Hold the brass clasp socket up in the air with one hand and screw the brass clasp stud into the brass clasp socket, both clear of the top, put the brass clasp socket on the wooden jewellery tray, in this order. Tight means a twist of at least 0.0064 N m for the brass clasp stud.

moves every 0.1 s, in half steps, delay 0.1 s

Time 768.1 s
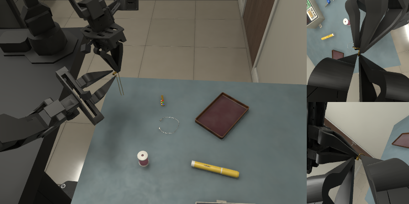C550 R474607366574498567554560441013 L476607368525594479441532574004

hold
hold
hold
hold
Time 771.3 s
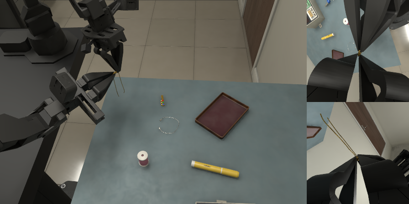C550 R474607366574497567442449563004 L476607368526595480441532574004

R502462495617494596500
R502462495617494596500
R502464495617494596500
R501464496617494596500
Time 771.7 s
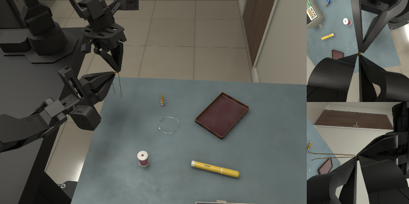C550 R475607365574498567487401511004 L476607368526594480441532574004

R501464497617494596500
R499464498617496596500
R499464498617496596500
R499464498617496596500
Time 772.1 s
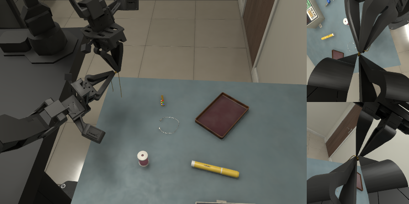C550 R474607365574498567541423452004 L476607368526594480441532574004

R500464500620494598500
R502462499620494598500
R502462499616494594500
R503462501589496570500
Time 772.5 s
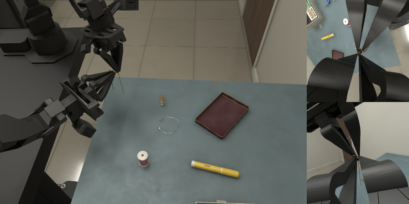C550 R474607366574498567567509426004 L476607368526594479441532574004

R502462499554498538500
hold
hold
hold
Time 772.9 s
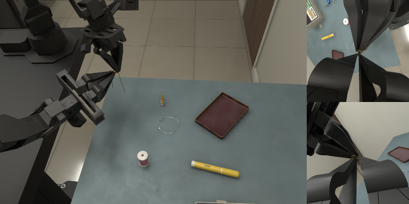C550 R474607366574498567563536431004 L476607368526594479441532574004

hold
hold
hold
hold
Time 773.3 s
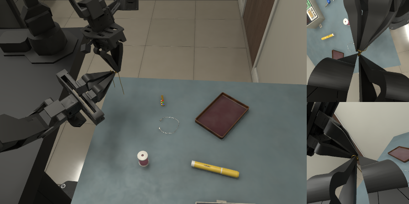C550 R474607366574498567563536431004 L476607368526594479441532574004

hold
hold
hold
hold
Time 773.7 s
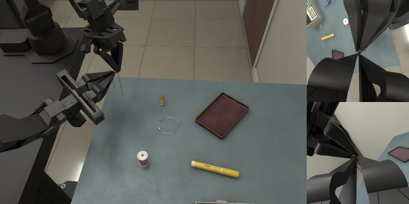C550 R474607366574498567563536431004 L476607368526594479441532574004

hold
hold
hold
hold
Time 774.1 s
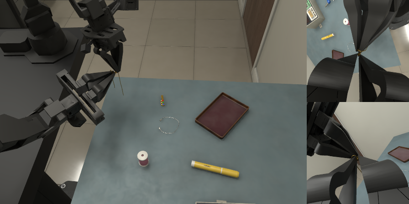C550 R474607366574498567563536431004 L476607368526594479441532574004

hold
hold
hold
hold
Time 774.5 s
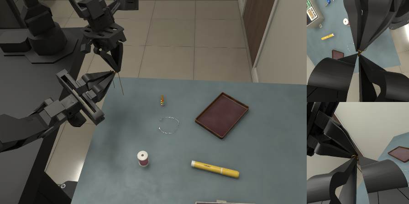C550 R474607366574498567563536431004 L476607368526594479441532574004

hold
hold
hold
hold
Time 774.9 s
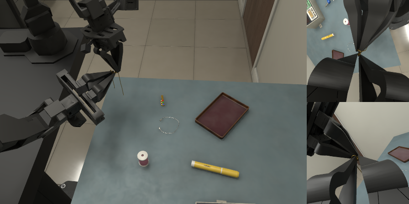C550 R474607366574498567563536431004 L476607368526594479441532574004

hold
hold
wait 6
R502462499508500497510
R502464499508500497508
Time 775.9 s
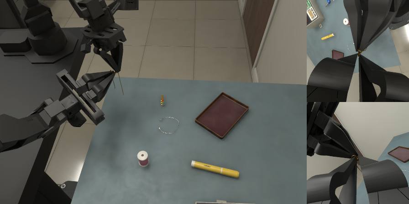C550 R474607366574498567563536431004 L476607368526594479441532574004

hold
hold
R502464499501502491500
R504464499470502464500
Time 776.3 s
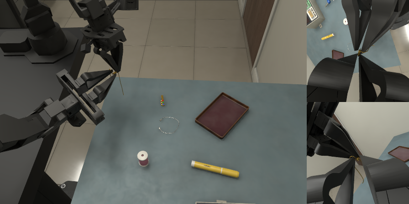C550 R474607366574498567563537432012 L476607368526594479441532574004

R504466499436504434500
R504464499408506409500
R503464497398506398500
R503464497395506397500
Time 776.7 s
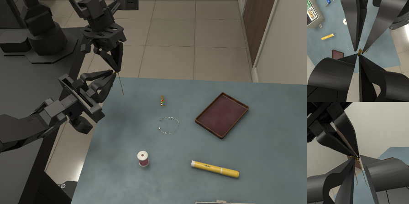C550 R474607366574498567567497426012 L476607368526594479441532574004

R503462497395506395500
R501462497393506396500
R501460497393506396500
R501460496393506396500
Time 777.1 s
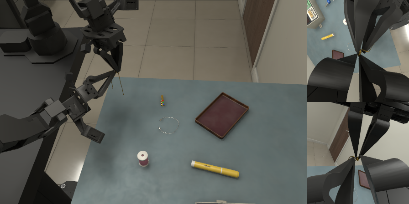C550 R475607365574498567535416458012 L476607368526594479441532574004

R501460496393506396500
R501458496393506396500
R501458496393506396500
R499456496395506395500
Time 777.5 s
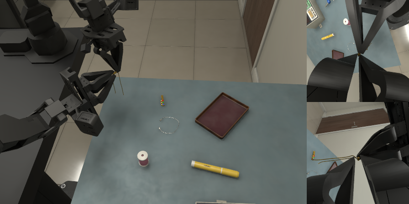C550 R475607365574498567486402512012 L476607368526594479441532574004

R497456497395506395500
R497456497395506395500
R497456499393506396500
R497456499395506395500
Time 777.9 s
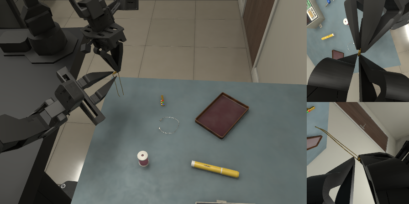C550 R475607365574498567441450564012 L476607368526594479441532574004

R496456501395506395500
R496456501395504395500
R496456501395504395500
R496456501395506395500
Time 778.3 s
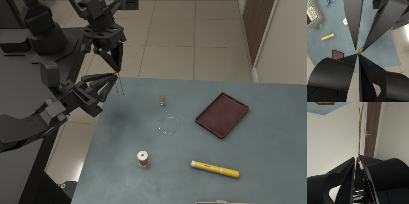C550 R475608365574498567438533571012 L476607368526594479441532574004

R496458501395506395500
R496458501395506395500
R498460501395506395500
R498460501395506395500
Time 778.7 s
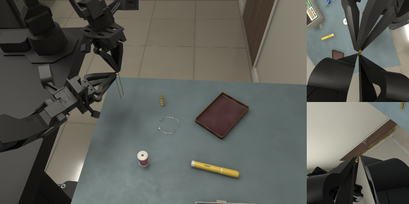C550 R474608365574498567484597520012 L476607368526594479441532574004

R498462501395506395500
R498462501395506395500
R500462500401504401500
R500462500430504427500
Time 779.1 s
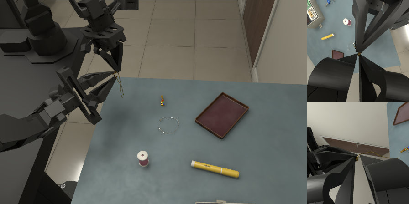C550 R474607365575498567533588466012 L476607368526594479441532574004

hold
hold
hold
hold
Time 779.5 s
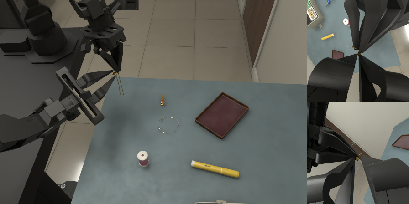C550 R474607366574498567555559441012 L476607368526594479441532574004

hold
hold
hold
R500464500
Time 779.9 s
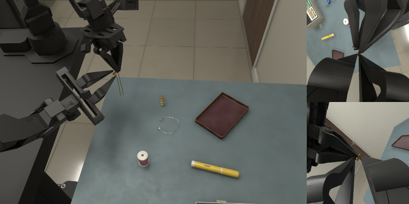C550 R474607366574498567555558440012 L476607368526594479441532574004

hold
hold
hold
hold
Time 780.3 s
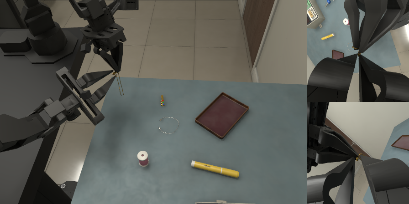C550 R474607366574498567555558440012 L476607368526594479441532574004

hold
hold
hold
hold
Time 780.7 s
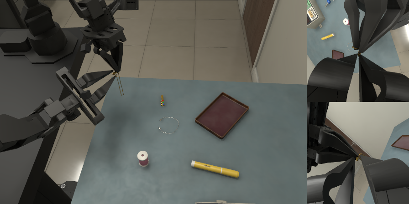C550 R474607366574498567555558440012 L476607368526594479441532574004

hold
hold
hold
hold
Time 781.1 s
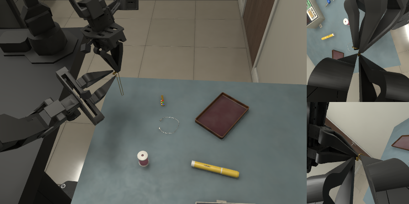C550 R474607366574498567555558440012 L476607368526594479441532574004

hold
hold
hold
hold
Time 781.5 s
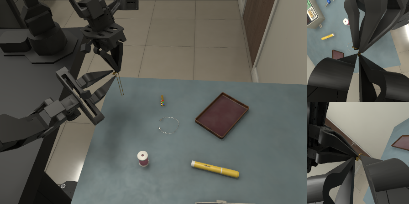C550 R474607366574498567555558440012 L476607368526594479441532574004

hold
hold
hold
hold
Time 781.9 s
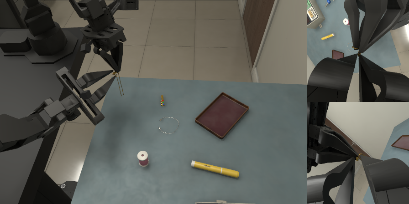C550 R474607366574498567555558440012 L476607368526594479441532574004

R500464500505500496497
hold
R500464500505500496497
hold
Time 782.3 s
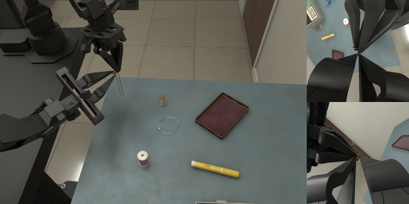C550 R474607366574498567555558440005 L476607368526594479441532574004

R502464499505500496497
hold
R502464499511500500500
R500464500542498528505
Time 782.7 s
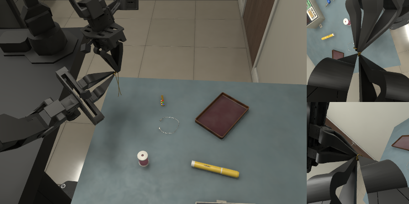C550 R474607366574498567555558440004 L476607368526594479441532574004

R500464500576496560500
R500464500602496585500
R500462500614494593500
R499462498617494596500
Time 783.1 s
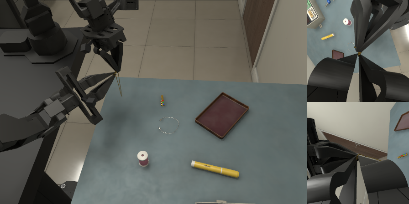C550 R474607366574498567530591470004 L476607368526594479441532574004

R499462498618494598500
R501462497617494596500
R501462497617494596500
R499462498618494598500
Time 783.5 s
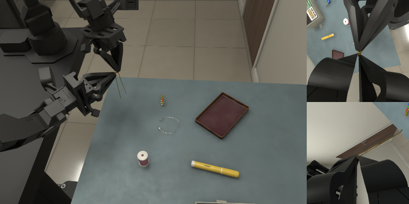C550 R474607366574497567474591532004 L476607368526594479441532574004

R499462498618494598500
R499462498618494598500
R499462498618494598500
R499464498618494598500
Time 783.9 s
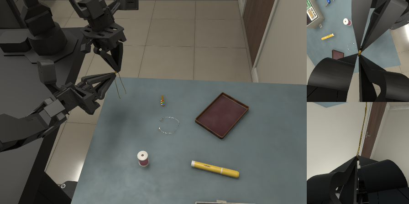C550 R474607366574497567436528572004 L476607368526594479441532574004

R499464498618494598500
R499464498618494598500
R499464498618494598500
R501464496618494598500
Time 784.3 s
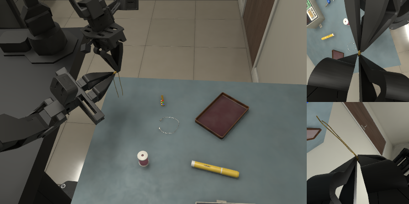C550 R474607366574497567447437556004 L476607368526594479441532574004

R501464496618494598500
R501464496618494598500
R501464496617494596500
R501464496617494596500
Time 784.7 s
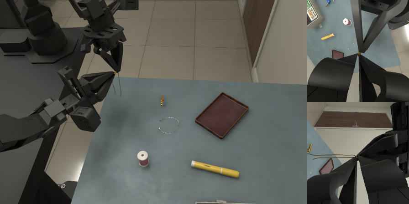C550 R474607366574497567490401507004 L476607368526594479441532574004

R501464496617494596500
R501464496617494596500
R501464496617494596500
R501466497617494596500
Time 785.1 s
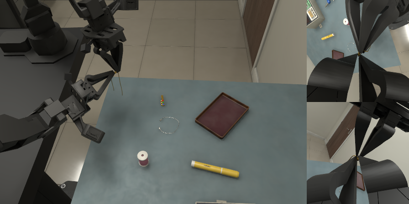C550 R474607366574497567549434443004 L476607368526594479441532574004

R501466497617494596500
R501466497618496598500
R501466497611496592500
R501466497583498566500
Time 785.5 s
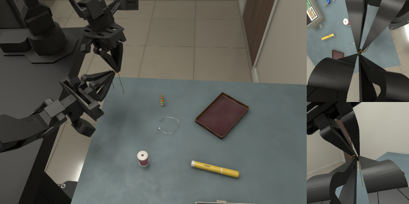C550 R474607366574498567567513427004 L476607368526594479441532574004

hold
R503464497
R503464497511500500500
hold
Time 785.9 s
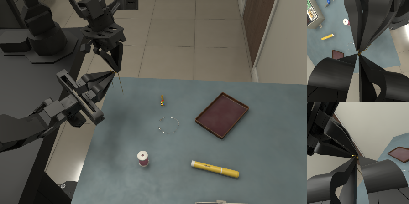C550 R474607366574498567563536431004 L476607368526594479441532574004

hold
hold
hold
hold
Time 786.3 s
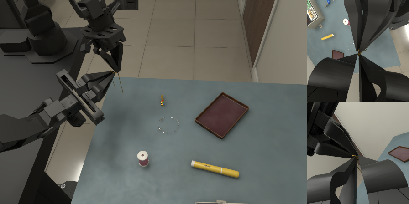C550 R474607366574498567563537432004 L476607368526594479441532574004

hold
hold
hold
hold
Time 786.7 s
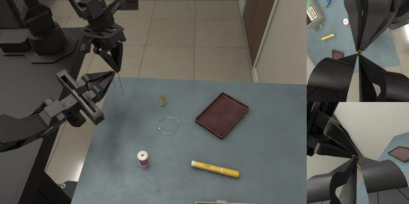C550 R474607366574498567563537432004 L476607368526594479441532574004

hold
hold
hold
hold
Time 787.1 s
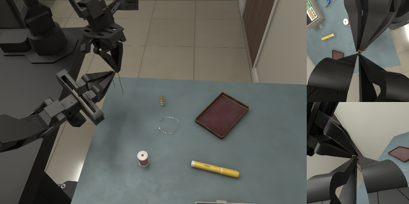C550 R474607366574498567563537432004 L476607368526594479441532574004

hold
hold
hold
hold
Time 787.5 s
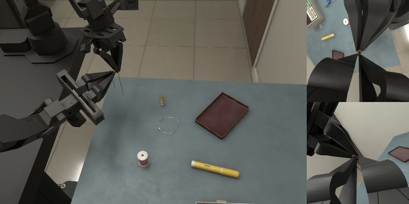C550 R474607366574498567563536432004 L476607368526594479441532574004

hold
R503464497508500497510
hold
hold
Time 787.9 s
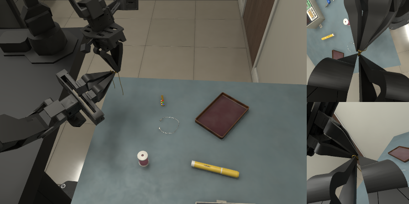C550 R474607366574498567563537432014 L476607368526594479441532574004

R501464497505502496500
hold
R499464496
R486454490506500494526
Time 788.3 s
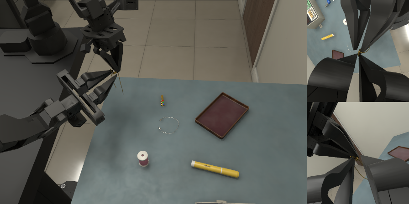C550 R475607365575498567563537431014 L476607368526594479441532574004

R469434477504500488500
R454422459502500482500 L516482497494496496500
R446412443501500478500 L540492494491492493500
R452420430498500477500 L575502490488486489500
